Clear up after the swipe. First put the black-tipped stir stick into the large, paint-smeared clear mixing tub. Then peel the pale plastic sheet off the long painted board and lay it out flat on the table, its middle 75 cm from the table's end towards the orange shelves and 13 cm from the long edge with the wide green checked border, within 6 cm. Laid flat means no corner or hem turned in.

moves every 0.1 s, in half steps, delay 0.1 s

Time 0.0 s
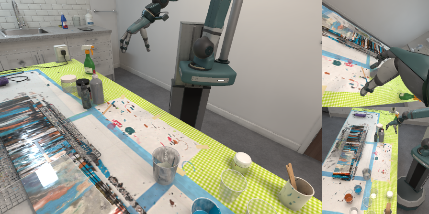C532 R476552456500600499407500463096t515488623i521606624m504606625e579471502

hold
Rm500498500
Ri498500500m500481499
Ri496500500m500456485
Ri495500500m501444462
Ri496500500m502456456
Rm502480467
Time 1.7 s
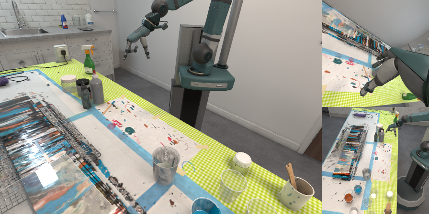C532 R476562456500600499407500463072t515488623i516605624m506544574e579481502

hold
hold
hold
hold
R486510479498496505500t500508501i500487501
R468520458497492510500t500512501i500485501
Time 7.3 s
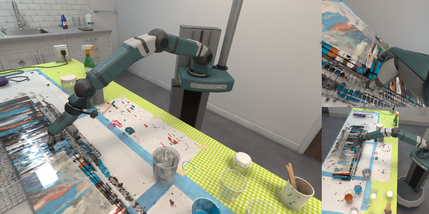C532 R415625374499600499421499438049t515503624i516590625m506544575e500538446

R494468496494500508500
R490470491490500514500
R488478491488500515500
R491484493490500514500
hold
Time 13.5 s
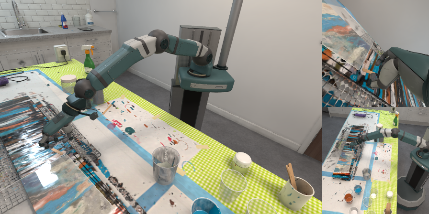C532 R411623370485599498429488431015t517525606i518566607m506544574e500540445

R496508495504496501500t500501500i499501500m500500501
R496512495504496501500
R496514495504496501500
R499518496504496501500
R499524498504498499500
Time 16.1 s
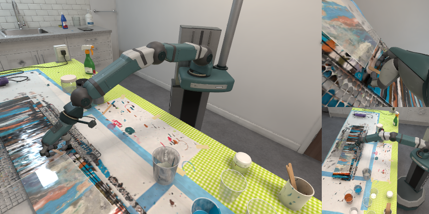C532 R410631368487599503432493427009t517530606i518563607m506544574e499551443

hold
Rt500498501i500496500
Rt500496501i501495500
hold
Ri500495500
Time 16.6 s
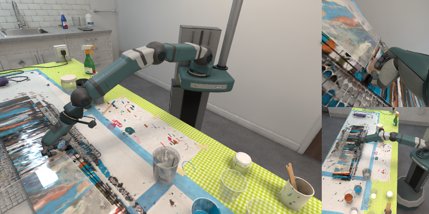C532 R410631368487599503432493427005t517530605i519557608m506544574e499551443

R501506502i500495500
R501508502
Rt500501500i500499499m500500499
Rt500503500i500498499m500500497
hold
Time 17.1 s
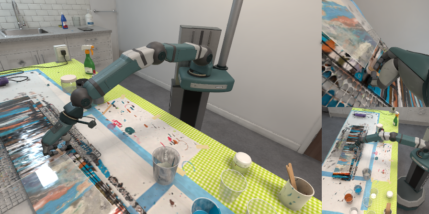C532 R410631368487599503432493427004t517530605i519553607m506544574e499551443

Rm500500497
R498508501t501502500m500500497
Rm500500497
Rm500500497
hold
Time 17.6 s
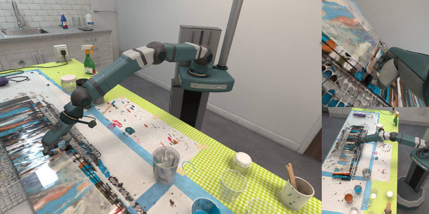C532 R410631368487599503432493427002t518532606i519554608m506544569e499551443

R499500498t500501499m500500497
R498496501
R498490501i501496498m500500497
R499484503t500502499i501495498m500501498
R503474501497500503500t500501499i501496498m500501500
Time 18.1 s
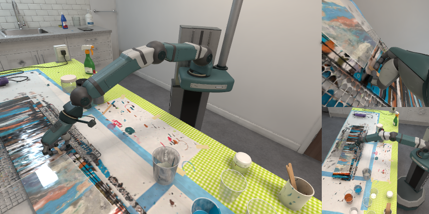C532 R410629369487599503432493427002t518532607i519553608m507544565e499550443

R506458504494500506500m500500502
R515438507490500512500
R525420510484502514500m500499502
R542416504480506509500
R559422494477510500500
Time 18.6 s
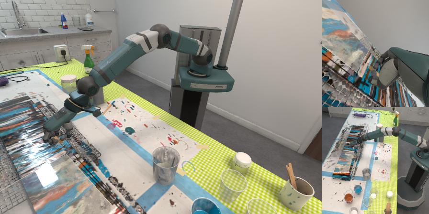C532 R414613370478597492431479430002t518531606i519553608m507544567e504529447

R573432484473514490500
R581442477473516484500
R587450475474516480500
R590452472473516478500
R588452473473516478500
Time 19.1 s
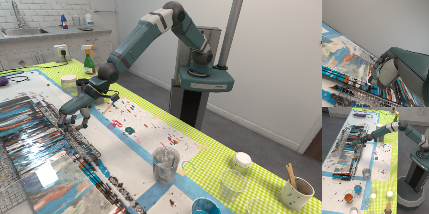C532 R436598364488595471420474446002t518531606i519553608m507544567e517511450

R587450471472514476500
R589452470474514475500
R590452472474514475500
R592452471476512475500
R591452470475512473500
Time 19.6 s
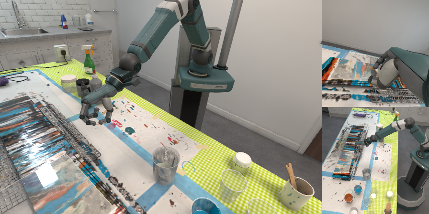C532 R459585357503586450409482463002t518531606i519553608m507544567e529499454

R591456470475512473500
R591462470475510473500
R592470471475510473500
R592480471475510473500
R594490473473508471500
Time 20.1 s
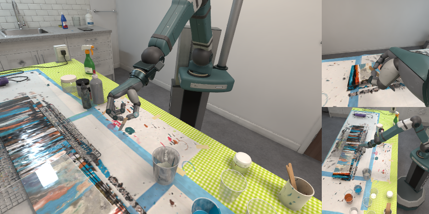C532 R483575349517570431403498474002t518531606i519553608m507544567e540493457

R594498473475508471500
R592504473475506471500
R591510474475504473500
R581512477478504474500
R565510481484502478500
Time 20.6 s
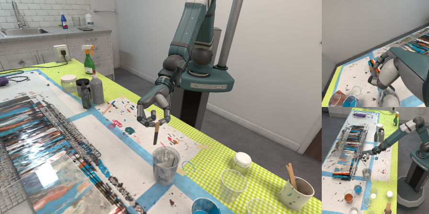C532 R506576343528548417404517478002t518531606i519553608m507544567e546492456

R542506487489500487500
hold
R506500498499500498500
hold
hold
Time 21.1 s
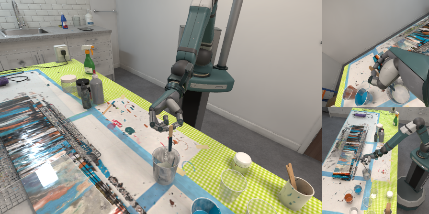C532 R511576341530542414405522478002t518531606i519553608m507544567e548492455

R501522504
R503546508498500501500
R503568509496500501500
R504580511496500501500
R504584511496500501500
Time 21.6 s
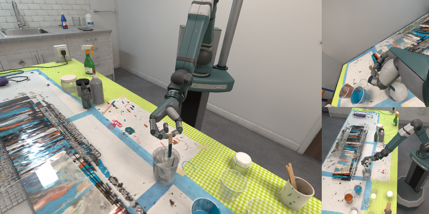C532 R512591343530541414405521477002t518531606i519553608m507544567e545497449

R504580511
R503564508498500501500
R501546504
R501536502
R500530500
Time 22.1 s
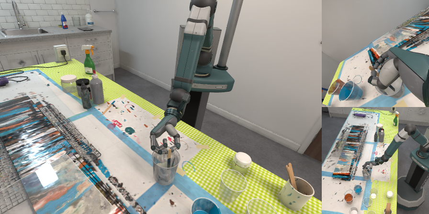C532 R512604344530540413405520477002t518531606i519553608m507544567e542505440

R498518501
hold
hold
R500500500
Ri500497499m500500501
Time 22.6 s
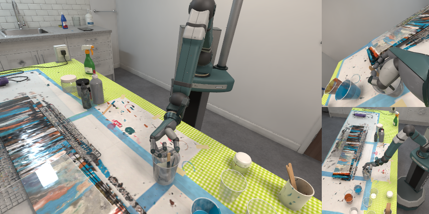C532 R512606344530540413405520477002t518531606i519553608m507544567e541506438

Rt500499503i499501504
Rt500488513i496519516m500500502
Rt499472518i495540517m500501503
Rt498462514i496545511m500501504
Rt500468505i500531501m500500505
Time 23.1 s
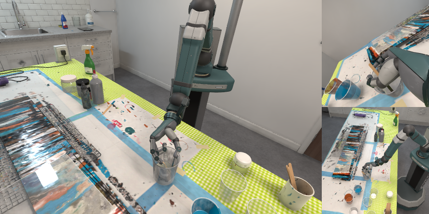C532 R512606344530540413405520477054t516501625i514595626m507544571e541506438

Rt499484500
Rt499492498i502506498
hold
Ri500507498
hold
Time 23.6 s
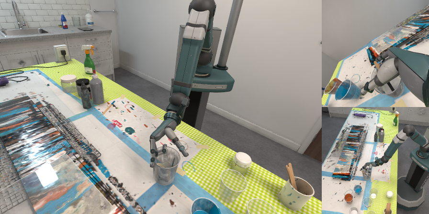C532 R512606344530540413405520477069t516488623i516601625m507544574e541506438

R500496500t499509501i499496500
R501476504i500495501
R500452506501500502500i500494501
R494428508502498506500t500504501i500496501
R484420510506498511500t500501500i500499500
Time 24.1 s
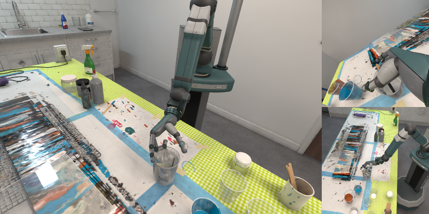C532 R512598345529541413405519477058t515497624i515597626m507544574e543501444

R463440505511496517500t500499500
R446470498516494526500t500499500
R437492491519492529500
R433500490522492531500
R433502492522490531500
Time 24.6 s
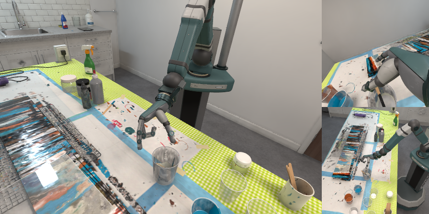C532 R499590345523558422404501473059t515496625i515597625m507544574e541497449

R434504494521490529500
R433508492521490529500
R433512492521490529500
R434516494520488527500
R434520494520488527500
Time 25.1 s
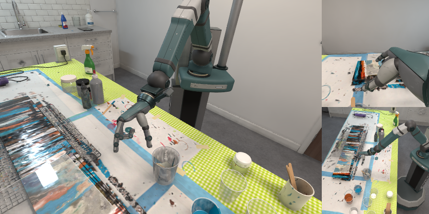C532 R480594343511577438410482461059t515497625i515597625m507544574e534502446

R437524495522488526500
R437532495522486526500
R437538495522486526500
R435542496522486526500
R437546495523486524500
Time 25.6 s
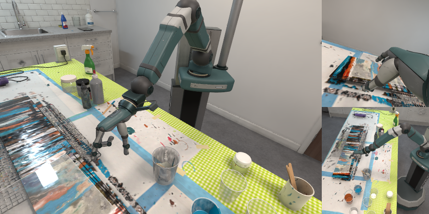C532 R464604342498590455422471445059t515497625i515597625m507544574e526512441

R437550497523486524500
R437550497521484524500
R441548496521484524500
R451540499518488519500
R466528499513492512500
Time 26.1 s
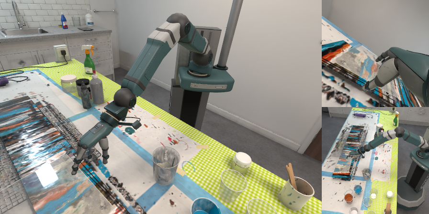C532 R449616341485595472435469430059t515497625i515597625m507544574e518525436

R483514500506496506500
hold
R498500501
hold
R498504501
R497524503504500499500t500504501i500496501m500500499
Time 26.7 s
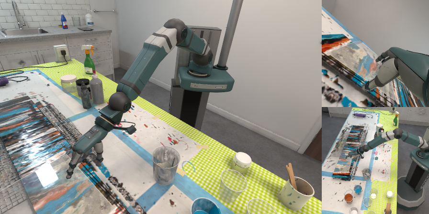C532 R447617341484595473437469429059t515497625i515597625m507544574e517528436

R496544506509500495500t500502500i500498500m499500500
R495552504509500495500t500503501i500496501
R497548503t500507501i500493501m500500497
R499540503502500499500t500498500i500502500m500500501
R499530503t500501500i500499500m501500500
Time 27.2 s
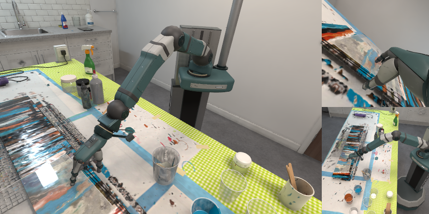C532 R446630342487597478436475428052t515501626i515593627m506544573e514535433

R500516500t500504500i500496500m500500498
R501508502t500509501i500489501
R507508508t500508500m500500497
R517508517t500506500m500500497
R527508529m500500497
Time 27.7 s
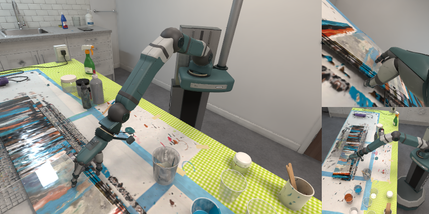C532 R448630344486596477436473428043t515510626i515591626m506544569e514534434

R532508535t500489499i501504499m500500504
R534508537i501505499
R534508537503500497500i501505499
R532504535t500496499
R529502532500500500500i500498500
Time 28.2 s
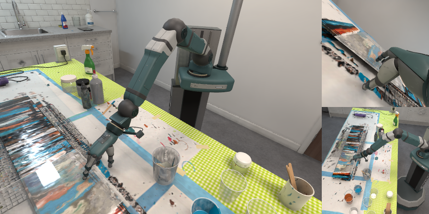C532 R455630352487596477436474428058t515499625i516599625m506544574e517525437

R521496522492500507500i500497500
R513490512484500514500i500496500
R506488506487500511500
hold
R500498500498500501500
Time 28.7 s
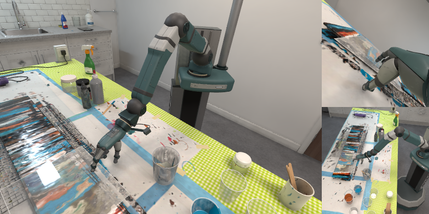C532 R458629355480593469438464430056t515499624i516595625m506544574e518522438

Ri499500501
hold
Rt500505500i500491501
R496500495495500504500t500511500i500489500
R493500492490500508500t500511500i500490500
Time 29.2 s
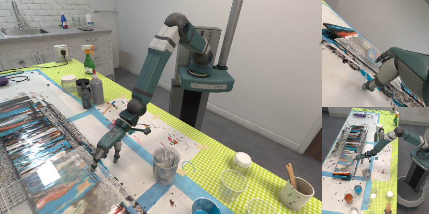C532 R458629355479592468439462431048t515503625i515588626m506544574e518523438

R489500487492500507500t500511500i500491500
R486500484495500504500t500510500i500489500
R485500482495500504500t500510500i500490500
R486500484494500506500t500509500i500488500
R486500486492500507500t500509500i500487500
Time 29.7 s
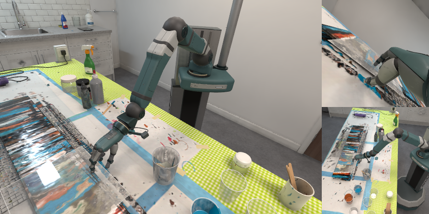C532 R454628351474589462441455433026t515518625i515574626m506544574e517527436

R490500489492500507500t500509500i500487500
R494500494492500507500t500510500i500492500
R500502500492500507500t500502500i500496499
R501502502490500508500t500505499i501492498m500500499
R501500502491500510500t501508498i502487497m500500497
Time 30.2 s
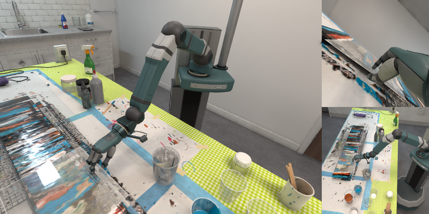C532 R453629349469584456444446437010t515527625i516560625m506544574e516530435

R500500500494500506500t501512497i502486496
Rm500500497
Rm500500497
Rt500503499i501495498m500500497
Rt500501500i501497500m500500497
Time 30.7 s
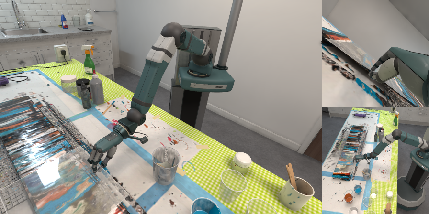C532 R452628349466582453446443439000t516534623i517553624m506544569e515531435

R500500500t499500500i500498500m500500497
R500498500t500499500i500499500m500500497
R500496500m500500499
R500496500m500500502
R500496500t500500501i500501501m500500503
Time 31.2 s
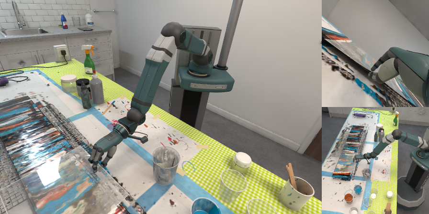C532 R453627349467582453446443439001t515532623i517552624m506544567e516530435

R500496500t500499501m500500504
hold
Rm500500503
Rt500501500i500499500
Rt500503500i500498500
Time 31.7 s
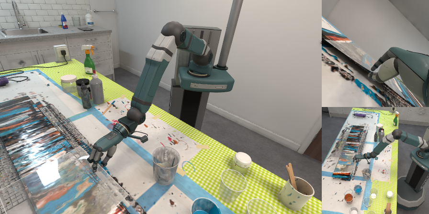C532 R453627349467582453446443439002t515531624i517553625m506544572e516530435

Rt500504499i500496499m500500499
Rt500504499m500500498
Rt500504499i501496499
Rm500500498
hold
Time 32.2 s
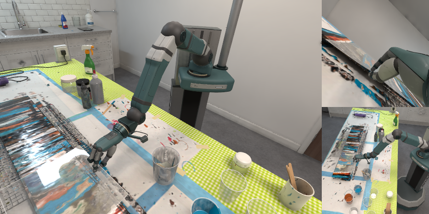C532 R452627349467582453446443439000t515534624i517552625m506544569e516530435

hold
Ri500496499m500500499
R500496500
R502486499t500503499e500488500
R502476499t500504499e499476498
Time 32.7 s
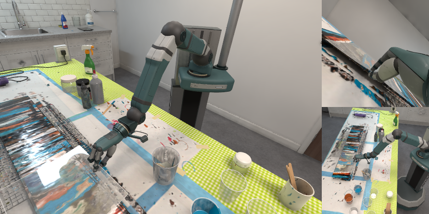C532 R453626349467582453446443439000t515534624i517551625m506544568e516529435

R500466500e499466498
R500458500e500460500
R500450500e501452504
R500450500e501452502
R500454500e500454500
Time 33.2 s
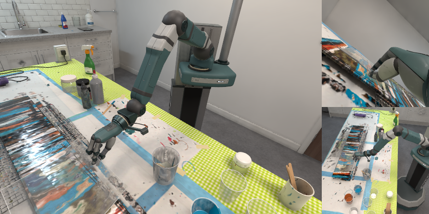C532 R453613349467582453446443439000t515535624i517551625m506544568e516518435

R500454500e500454500
R500454500e500454500
R500454500e500454500
R500456500e500456500
R500458500e500458500
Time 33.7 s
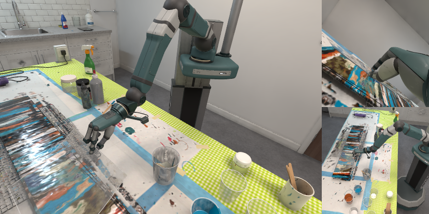C532 R452603349467582453446443439000t515535624i517550625m506544568e516506435

R500456500e500456500
R500454500e500454500
R500452500e500454500
R500456500e500456500
R500458500e500458500
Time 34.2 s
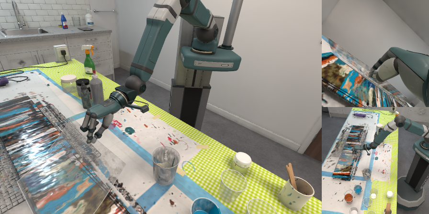C532 R452591349467582453446443439000t515535624i517550625m506544568e516494435

R500460500e500460500
R500458500e500458500
R500458500e500458500
R502458499e500458500
R503460501e500458500
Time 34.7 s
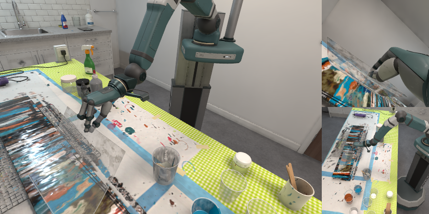C532 R452580349467582453446443439000t515535624i517550625m506544568e516484435

R500458500e500458500
R500458500e500460500
R500462500e500462500
R500462500e499462498
R500466500e497464497
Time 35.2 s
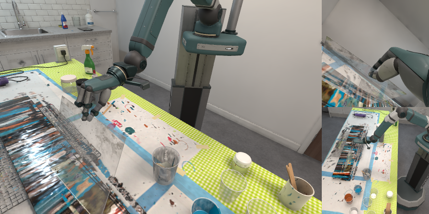C532 R453569349467582453446443439000t515535624i517550625m506544568e516473435

R500476500e497472497
R500488500
R500494500
hold
hold
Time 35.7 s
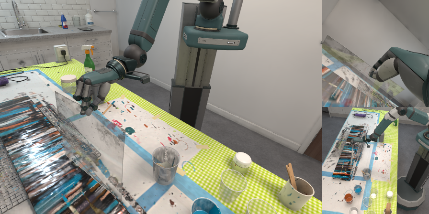C532 R453567349467582453446443439000t515535624i517550625m506544568e516469435

hold
hold
hold
hold
hold
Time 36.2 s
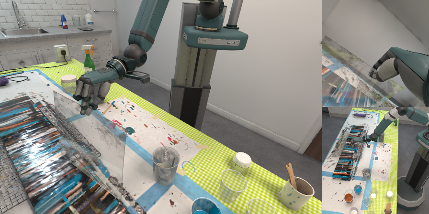C532 R453567349467582453446443439000t515535624i517550625m506544568e516469435

hold
hold
hold
hold
hold
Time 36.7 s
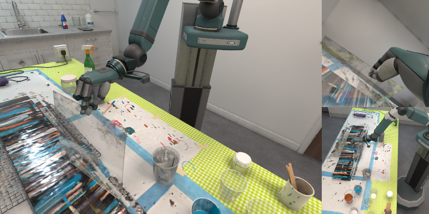C532 R453567349467582453446443439000t515535624i517550625m506544568e516469435

hold
hold
hold
hold
hold
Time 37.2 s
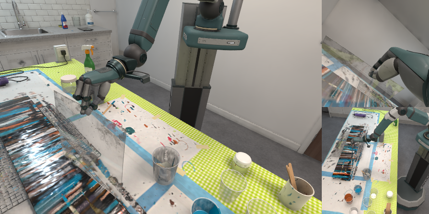C532 R453567349467582453446443439000t515535624i517550625m506544568e516469435

hold
hold
hold
hold
hold
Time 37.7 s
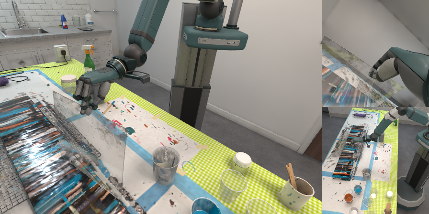C532 R453567349467582453446443439000t515535624i517550625m506544568e516469435

R488480485506500498500
R477460476513498495500
R469440490518500491500
R469436520520504491500
R479448559514506493500
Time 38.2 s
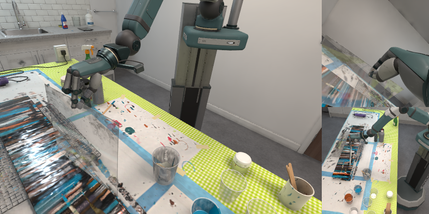C532 R447557348471588463443453433000t515535624i517550625m506544568e517463438

R494472591507508495500
R507492608504510499500
R514502610504510499500
R523514606503510497500
R534526600503508497500
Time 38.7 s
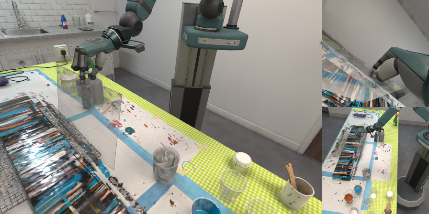C532 R449554374470590469436457436000t515535624i517550625m506544568e518449449

R546540592503506497500
R553550583505504496500
R559556575
R561560570503502497500
R563562569503502497500
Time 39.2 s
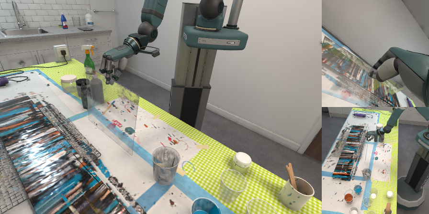C532 R462567395471592473433460437000t515535624i517550625m506544568e518448452

R562564567
R563566564503500497500
R563566563503500497500
R562566561
R562568561501500497500
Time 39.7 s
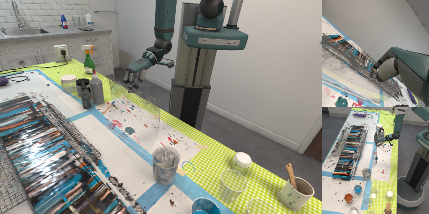C532 R479583412473593475432463437000t515535624i517550625m506544568e512457448

R561570557
R560572555
R559572551
R555574548
R552572545
